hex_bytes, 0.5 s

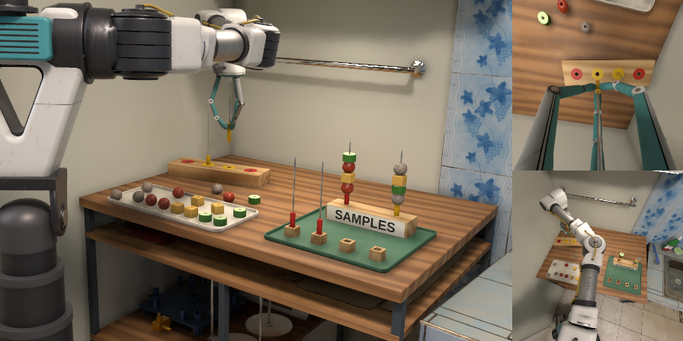R -69 335 1765, 0 100 0, -58 0 82, 7, tips 0 -9 199, 9 5 199, -9 5 199. Base. Camera 501, 1 26 97, 100 -2 0

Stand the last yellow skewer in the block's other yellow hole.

7FB802AFA800800800FFF800800800800800800800800800800800800
